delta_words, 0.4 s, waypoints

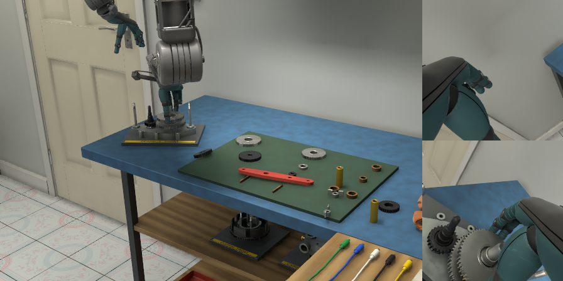R -156 595 1681, 2 100 1, 13 -1 99, 76, tips 14 0 125, 24 91 125, 6 91 125, -11 43 56. L -322 461 2059, 0 100 1, -70 1 -72, 96, tips 15 12 123, 21 -106 124, 4 -106 125, -13 -107 122. Base. Camera 1473, -2 38 92, 100 5 0

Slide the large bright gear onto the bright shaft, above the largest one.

R down 9 close 15t501527499i499486500m500487499r500500500 L right 0 B500500500
